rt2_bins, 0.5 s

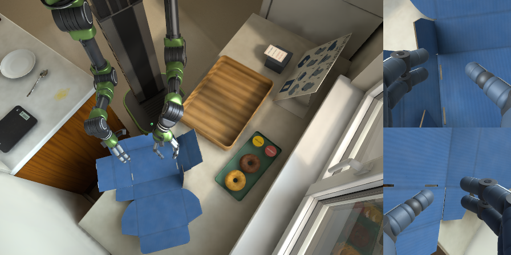R 529 -376 917, 74 7 -67, 67 -3 74, 29, tips 0 -23 145, 12 22 146, -12 22 147. L 652 -201 957, 60 -22 -77, -50 -86 -14, 40, tips 0 29 146, 12 -28 146, -12 -28 146. Base. Camera 999 -258 2120, -32 18 -93, 56 83 -3

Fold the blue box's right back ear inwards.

0 183 59 103 128 108 178 191 128 128 128 128 129 128 128 129 128 122 111 51 128 128 128 174 128 128 128 128 128 128 128 128 128 128 128 128
